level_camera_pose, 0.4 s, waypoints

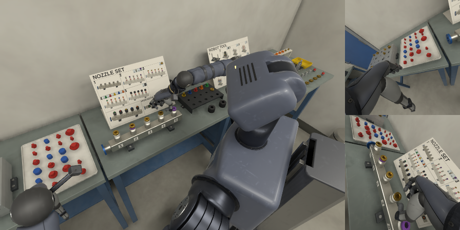R -49 632 679, 0 100 1, -97 0 26, 22, tips 16 21 106, 17 72 107, 7 43 73, -10 40 65, -22 39 58. L -361 594 208, 0 100 0, 83 0 -56, 96, tips 15 12 123, 21 -106 124, 4 -106 125, -13 -107 122, -28 -104 102. Base. Camera 761, 1 70 71, 100 -1 0
R488658420500600501403500526022t500500500i500500500m500500500r500500500l500500500 L410648302500600500583500444096t500500500i500500500m500500500r500500500l500500500 B500500500

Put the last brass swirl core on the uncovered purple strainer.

R515654446500600500403500526022i500500501m500500501r500500501
